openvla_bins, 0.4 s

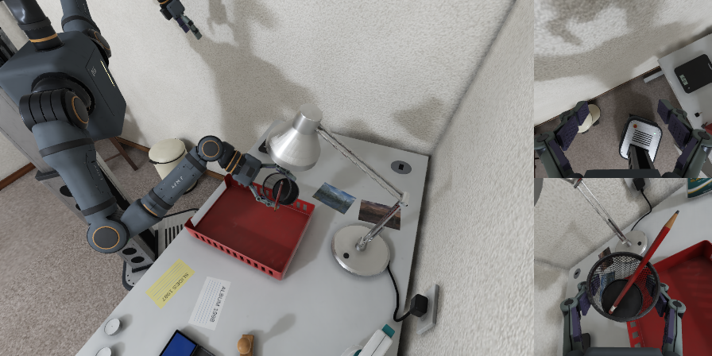R 45 37 712, 84 50 22, -52 86 2, 77. L -299 -586 1035, 41 41 82, 60 56 -58, 106. Camera 734, -7 -68 -73

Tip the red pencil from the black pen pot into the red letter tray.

130 134 138 163 147 130 170 128 128 128 128 128 128 255
